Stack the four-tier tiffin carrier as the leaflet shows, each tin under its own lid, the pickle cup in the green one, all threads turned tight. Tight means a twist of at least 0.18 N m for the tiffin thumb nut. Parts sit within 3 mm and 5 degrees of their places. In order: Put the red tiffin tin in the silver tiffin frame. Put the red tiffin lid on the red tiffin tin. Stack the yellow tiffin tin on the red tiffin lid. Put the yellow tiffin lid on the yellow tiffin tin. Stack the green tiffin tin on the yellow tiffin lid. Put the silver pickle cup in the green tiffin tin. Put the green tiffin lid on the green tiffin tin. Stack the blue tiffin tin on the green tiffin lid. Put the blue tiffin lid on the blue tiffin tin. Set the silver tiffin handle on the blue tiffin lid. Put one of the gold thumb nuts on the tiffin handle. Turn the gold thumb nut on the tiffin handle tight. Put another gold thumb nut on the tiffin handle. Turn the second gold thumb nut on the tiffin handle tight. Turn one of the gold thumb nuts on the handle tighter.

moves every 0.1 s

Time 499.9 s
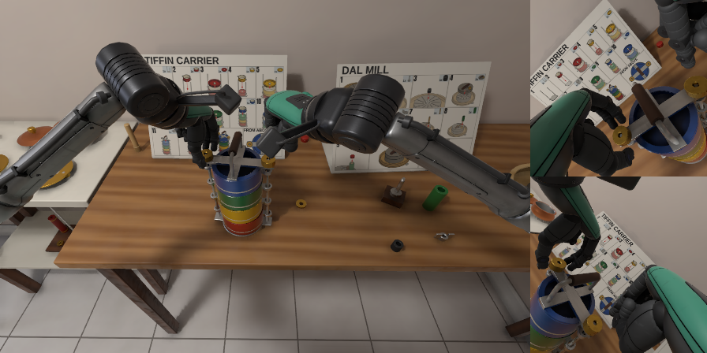C546 R505570341483593532457464582000t521544581i517548624m506544574r490540566l477539560e598565277 L471579342500600500486500401035t515478624i524428625m506429625r490460566l478461560e403567276 E500542

R475512491498496499500
R484508494
R492504497499499500500
hold
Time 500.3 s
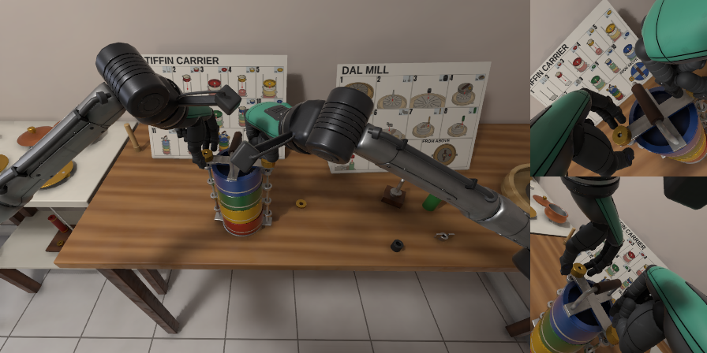C546 R496574339483594529453466581000t521544581i517548624m506544574r490540566l477539560e592568280 L471579342500600500486500401035t515478624i524428625m506429625r490460566l478461560e403567276 E500542

hold
hold
R501505500
R502510500
R502512500
